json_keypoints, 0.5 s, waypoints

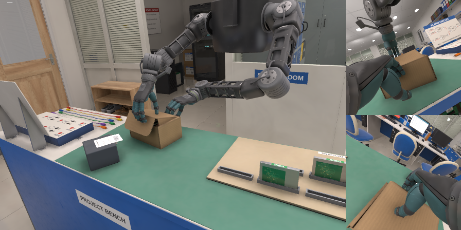R 632 -13 129, -11 7 -99, 98 20 -9, 62, tips 15 10 125, 21 86 125, 4 87 125, -13 83 121. L 487 -60 61, 59 -15 -79, -80 -16 -57, 52, tips 15 -14 125, 21 -79 126, 4 -81 125, -13 -80 122. Base. Camera 1103 745 465, -57 -74 -36, -76 64 -10
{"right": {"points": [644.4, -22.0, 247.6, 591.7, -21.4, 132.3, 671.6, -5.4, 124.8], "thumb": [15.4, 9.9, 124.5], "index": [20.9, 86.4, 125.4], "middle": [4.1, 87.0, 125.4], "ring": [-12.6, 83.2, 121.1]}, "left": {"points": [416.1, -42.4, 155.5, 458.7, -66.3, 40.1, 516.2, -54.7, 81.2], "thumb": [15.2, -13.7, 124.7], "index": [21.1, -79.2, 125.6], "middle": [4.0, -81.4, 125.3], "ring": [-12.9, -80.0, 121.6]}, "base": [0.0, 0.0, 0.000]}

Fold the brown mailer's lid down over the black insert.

{"right": {"points": [627.2, -27.5, 232.7, 604.9, -20.4, 111.0, 665.2, -8.5, 116.3], "thumb": [15.3, 24.3, 123.5], "index": [20.9, 78.0, 125.4], "middle": [4.2, 81.8, 125.5], "ring": [-12.6, 82.2, 121.1]}, "left": {"points": [412.6, -40.7, 157.6, 455.3, -64.8, 42.6, 512.1, -53.9, 83.0], "thumb": [15.3, -13.8, 124.7], "index": [21.1, -79.2, 125.5], "middle": [4.0, -79.4, 125.3], "ring": [-12.9, -80.2, 121.7]}, "base": [0.0, -0.2, 0.000]}
